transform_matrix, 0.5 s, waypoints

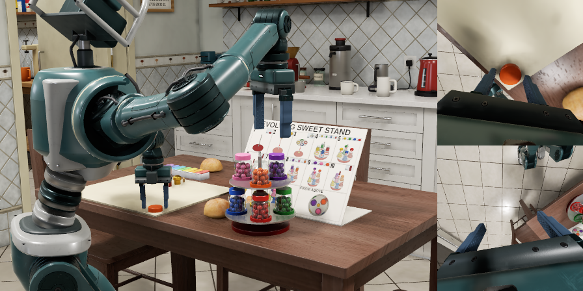R 339 -362 370, -1 0 -100, 0 100 0, 110. L 282 355 30, 1 0 -100, 91 -41 1, 59. Base. Camera -233 -1522 575, 36 92 -18, 93 -37 -2
right matrix: -1.000 -0.001 -0.009 0.339 -0.001 1.000 0.003 -0.362 0.009 0.003 -1.000 0.370; gripper: 0.110
left matrix: 0.409 0.913 0.005 0.282 0.913 -0.409 -0.002 0.355 0.000 0.006 -1.000 0.030; gripper: 0.059
base: 0.000 0.000 0.000

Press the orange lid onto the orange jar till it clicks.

right matrix: -1.000 0.001 -0.002 0.339 0.001 1.000 0.000 -0.362 0.002 0.000 -1.000 0.371
left matrix: 0.399 0.917 0.007 0.282 0.917 -0.399 -0.002 0.355 0.001 0.007 -1.000 0.022
